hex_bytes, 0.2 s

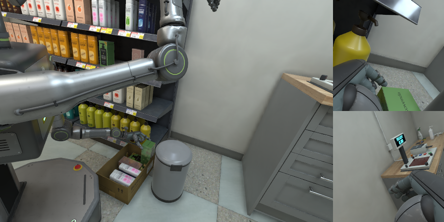R 110 -143 762, 13 52 84, 99 -8 -11, 114, tips 18 -13 147, 25 124 148, 5 125 149, -15 125 145, -33 123 122. L -62 779 974, 80 50 -34, -39 0 -92, 70, tips 18 4 148, 18 -117 150, 7 -51 88, -11 -48 79, -25 -46 71. Camera 1045, 6 44 90, 99 -13 0

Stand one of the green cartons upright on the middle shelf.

8008017FF80080080000080080080080080080080080080080080080080080080080180187D8008008006B78017E880580082580580080080F800800800800800800
